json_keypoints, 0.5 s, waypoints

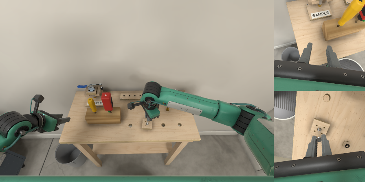R 479 -58 94, 0 1 -100, 90 43 0, 12. L 440 348 159, 56 -25 -79, -41 -91 0, 36. Base. Head 0 50. Camera 131 2 731, 64 0 -77, 0 -100 0
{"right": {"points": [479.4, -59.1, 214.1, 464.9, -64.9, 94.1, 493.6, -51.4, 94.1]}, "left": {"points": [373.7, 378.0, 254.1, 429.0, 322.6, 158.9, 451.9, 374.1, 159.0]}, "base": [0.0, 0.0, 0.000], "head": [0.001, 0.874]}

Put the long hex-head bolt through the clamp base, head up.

{"right": {"points": [479.5, -59.3, 206.3, 470.4, -62.7, 86.3, 488.5, -54.1, 86.3]}, "left": {"points": [373.7, 378.2, 254.1, 429.1, 322.8, 158.9, 452.0, 374.3, 158.9]}, "base": [0.0, 0.1, 0.000]}
